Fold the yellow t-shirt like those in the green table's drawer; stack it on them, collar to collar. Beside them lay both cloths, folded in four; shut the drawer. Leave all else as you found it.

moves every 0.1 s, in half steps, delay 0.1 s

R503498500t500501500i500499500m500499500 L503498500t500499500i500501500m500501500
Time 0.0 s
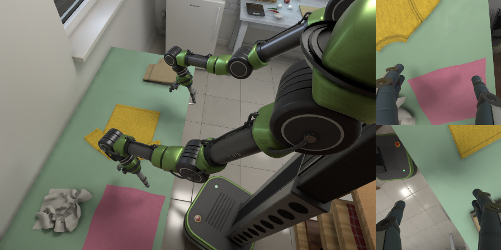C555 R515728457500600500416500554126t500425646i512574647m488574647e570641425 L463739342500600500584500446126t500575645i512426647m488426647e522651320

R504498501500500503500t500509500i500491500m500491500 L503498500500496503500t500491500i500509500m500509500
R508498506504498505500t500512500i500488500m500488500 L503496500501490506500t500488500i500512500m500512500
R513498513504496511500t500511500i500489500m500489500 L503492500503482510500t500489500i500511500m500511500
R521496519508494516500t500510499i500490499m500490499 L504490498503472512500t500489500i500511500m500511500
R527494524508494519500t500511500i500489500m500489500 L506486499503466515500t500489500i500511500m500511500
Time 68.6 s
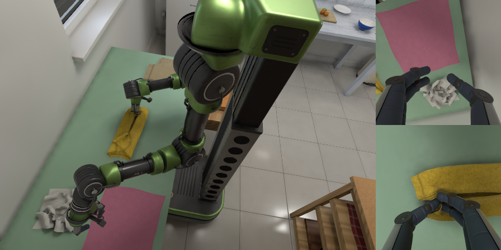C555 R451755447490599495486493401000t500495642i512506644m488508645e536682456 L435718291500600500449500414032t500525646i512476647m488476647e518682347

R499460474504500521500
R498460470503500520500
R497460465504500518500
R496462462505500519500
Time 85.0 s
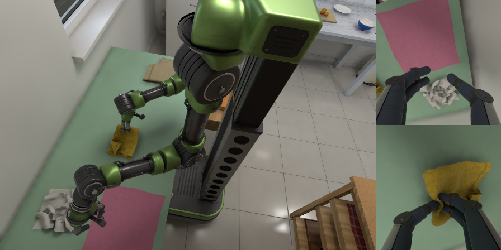C555 R444746410483597482492480402000t500494642i512509644m488508645e526681449 L436718291500600500449500414032t500525646i512476647m488476647e518682347

R509418505506482515500
R509420505506482515500m500486494
R511424506507482513500i500487494
R511428506507480510500
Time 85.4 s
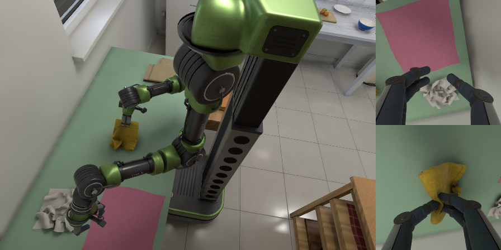C555 R445733411477596483503483401000t500494642i512508645m488508645e530681451 L436718291500600500449500414032t500525646i512476647m488476647e518682347

R510438510508478506500
R510448513508476503500
R511456516508474499500
R511458519507472498500
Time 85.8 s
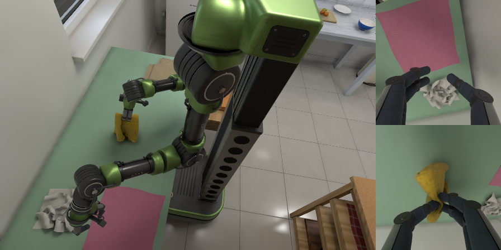C555 R446723412476596484516488402000t500494642i512508645m488508645e532681453 L436718291500600500449500414032t500525646i512476647m488476647e518682347

R513460520508472496500
R514460521508472496500
R514462521508472496500
R513464523508472496500
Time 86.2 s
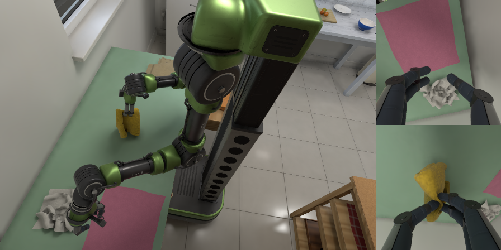C555 R448717415480597485531492405000t500494642i512508645m488507645e534681454 L436718291500600500449500414032t500525646i512476647m488476647e518682347

R513466523508472496500
R513470523508472496500
R514474521508472496500
R515478524508472496500
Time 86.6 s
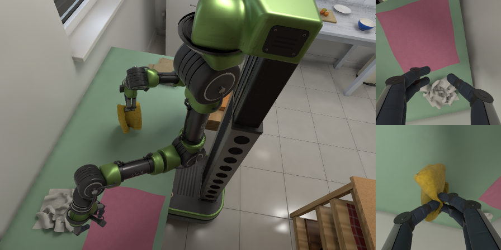C555 R450712419485598487545495411000t500494642i512508645m488507645e536682455 L436718291500600500449500414032t500525646i512476647m488476647e518682347

R515484524508472496500
R513488525507472498500
R515494527507472498500
R514496528507472498500
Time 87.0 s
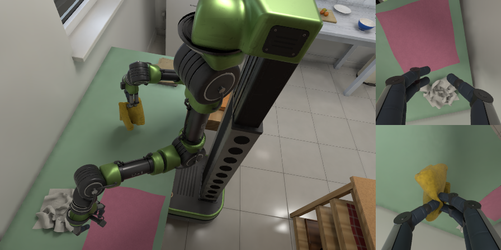C555 R452709422489599489558497419000t500494642i512508645m488507645e538682457 L436718291500600500449500414032t500525646i512476647m488476647e518682347

R514498528507472498500
R514496528507472498500
R514496528507472498500
R515496529507472498500
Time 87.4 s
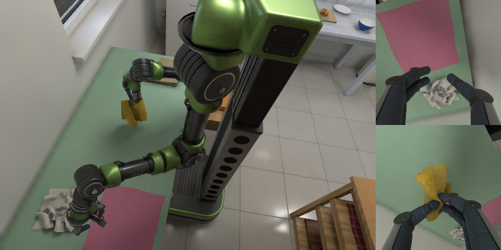C555 R454709427492599491570499428000t500494642i512508645m488507645e542681459 L436718291500600500449500414032t500525646i512476647m488476647e518682347

R515498529507472498500
R515498529507470498500
R515498529505470496500
R515496529505472496500
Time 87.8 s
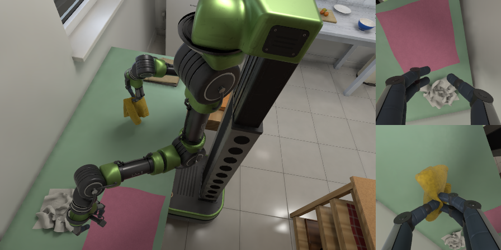C555 R456709431495600494580500441000t500494642i512508645m488507645e546681461 L436718291500600500449500414032t500525646i512476647m488476647e518682347

R514496528505472496500
R514498531507472498500
R514498531507472498500
R514498531507472498500
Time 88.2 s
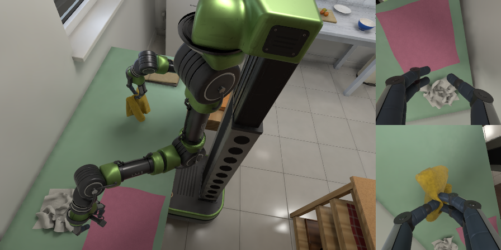C555 R458708436498600496589500454000t500494642i512508645m488507645e550680462 L436718291500600500449500414032t500525646i512476647m488476647e518682347

R514498528507474498500
R513498525506476499500
R511498521504480498500
R509498517503486500500t500515493
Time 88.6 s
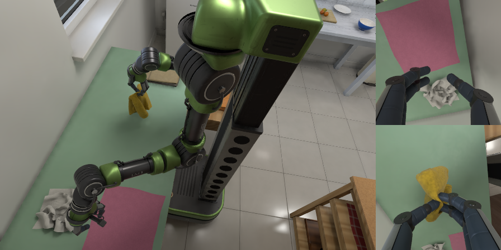C555 R459708440499600499594501467000t500494642i512508645m488507645e554680462 L436718291500600500449500414032t500525646i512476647m488476647e518682347

hold
Rt500515492
R502498501500498500500i500486494
hold
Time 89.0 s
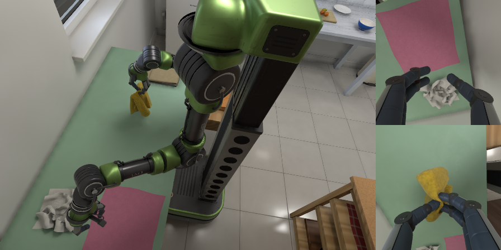C555 R460708442500600500596500472000t500495642i512508645m488507645e555680462 L436718291500600500449500414032t500525646i512476647m488476647e518682347

hold
Rm500486493
hold
hold
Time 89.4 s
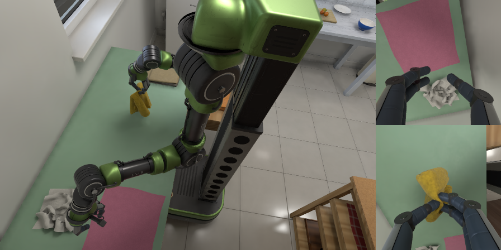C555 R460708442500600500596500472000t500495642i512508645m488507645e555680462 L436718291500600500449500414032t500525646i512476647m488476647e518682347

hold
hold
hold
hold
hold
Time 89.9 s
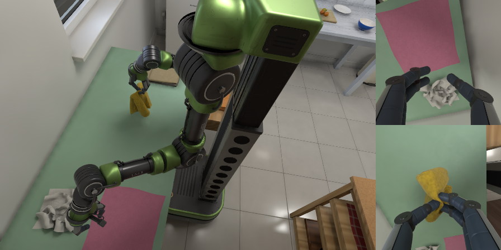C555 R460708442500600500596500472000t500495642i512508645m488507645e555680462 L436718291500600500449500414032t500525646i512476647m488476647e518682347

hold
R504500501 B499500500
B492499500
B481497501
B467494501
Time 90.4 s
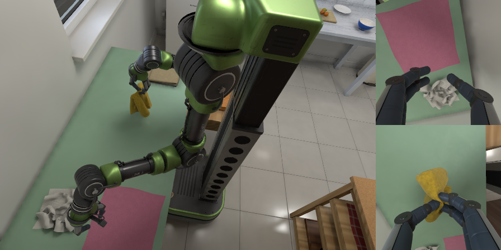C555 R462709442500600500596500472000t500495642i512508645m488507645e559680462 L438719291500600500449501414032t500525646i512476647m488476647e522682347

B456492501
B446490501
B439489502
B435488502
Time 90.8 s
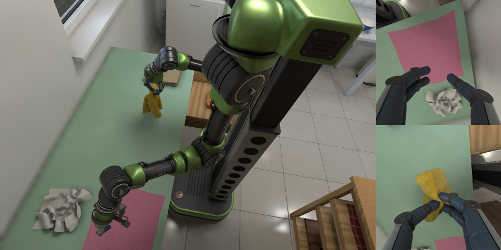C555 R485708442500600500596500473000t500495642i512508645m488507645e580679463 L461718291500600500450500413032t500525646i512476647m488476647e544682347

B433488502
B434488502
B437489502
B442490501
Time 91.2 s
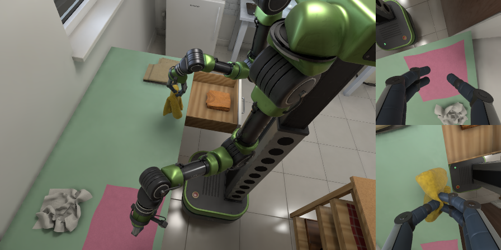C555 R512708442500600500596500473000t500495642i512508645m488507645e607680463 L489718291500600500450500413032t500525646i512476647m488476647e571682347

B449491501
B459492501
B471494501
B484497501
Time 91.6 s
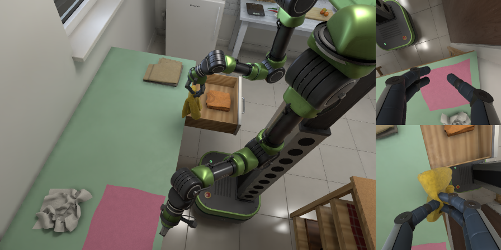C555 R531708442499600500596501473000t500495642i512508645m488507645e625680464 L508717292499600500451500413032t500525646i512476647m488476647e589682348

B494497500
B497492500
B494481500
B489469500
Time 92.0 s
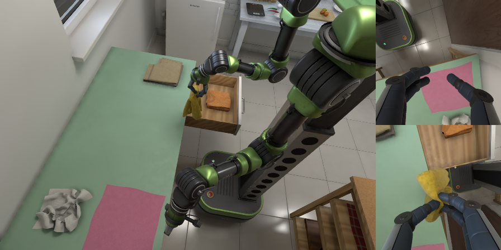C555 R532708444500600501596500473000t500495642i512508645m488507645e628680467 L509719293500600501451501413032t500525646i512476647m488476647e592682351

B484458500
B480450499
B478443499
B477439499
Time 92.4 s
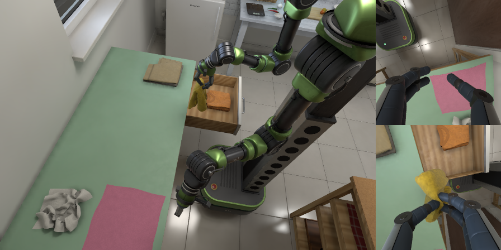C555 R544708464500600500596500473000t500495642i512508645m488507645e639679485 L521718313500600500450500413032t500525646i512476647m488476647e603682370

B476436500
B476436500
R500498500 B477437500
B478440500
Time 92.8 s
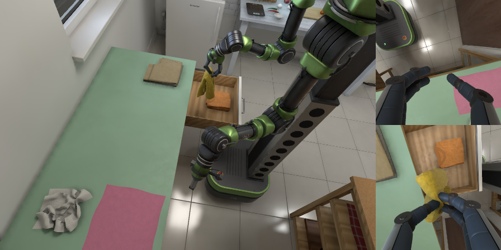C555 R557708489500600500596500473000t500495642i512508645m488507645e652680510 L534718338500600500450500413032t500525646i512476647m488476647e616682394

B479444499
B481451499
B485460500
B489470500
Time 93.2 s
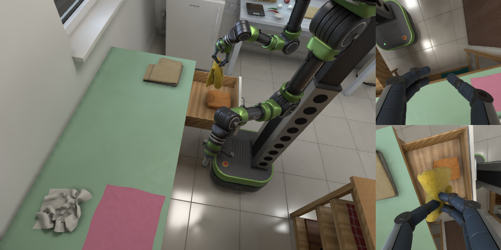C555 R568708509500600500596500473000t500495642i512508645m488507645e662680529 L545717358500600500450500413032t500525646i512476647m488476647e627682413

B493481500
hold
hold
hold
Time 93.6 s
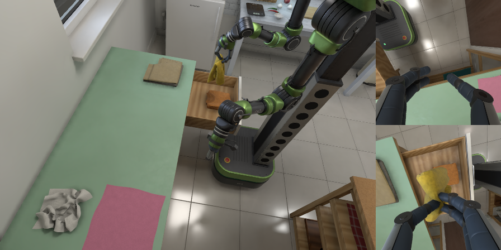C555 R570708513500600500596500473000t500495642i512508645m488507645e665680534 L547718362500600500450500413032t500525646i512476647m488476647e629682418

hold
hold
hold
hold
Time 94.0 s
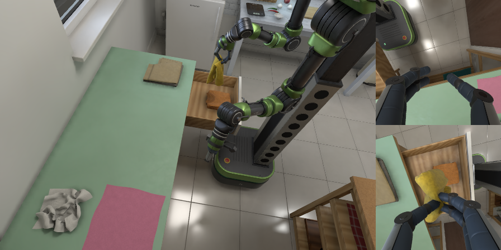C555 R570708512500600500596500473000t500495642i512508645m488507645e665680533 L547718362500600500450500413032t500525646i512476647m488476647e629682418

hold
hold
hold
hold
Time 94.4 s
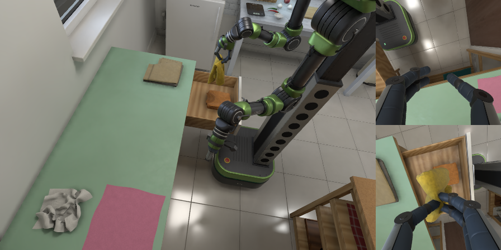C555 R570708512500600500596500473000t500495642i512508645m488507645e665680534 L547718362500600500450500413032t500525646i512476647m488476647e629682418

hold
hold
hold
hold
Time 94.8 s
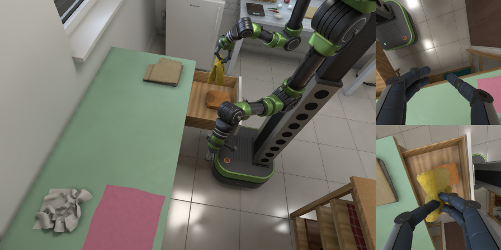C555 R570708513500600500596500473000t500495642i512508645m488507645e665680534 L547718362500600500450500413032t500525646i512476647m488476647e629682418

hold
hold
hold
hold
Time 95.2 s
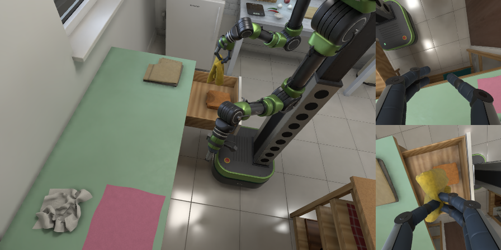C555 R570708512500600500596500473000t500495642i512508645m488507645e665680534 L547718362500600500450500413032t500525646i512476647m488476647e629682418

hold
hold
hold
hold
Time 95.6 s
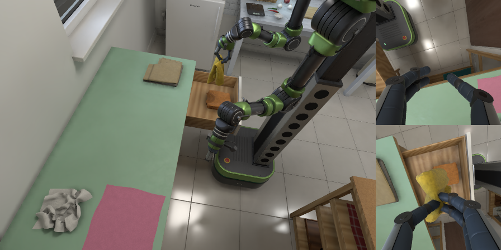C555 R570708512500600500596500473000t500495642i512508645m488507645e665680534 L547718362500600500450500413032t500525646i512476647m488476647e629682418

hold
hold
hold
hold
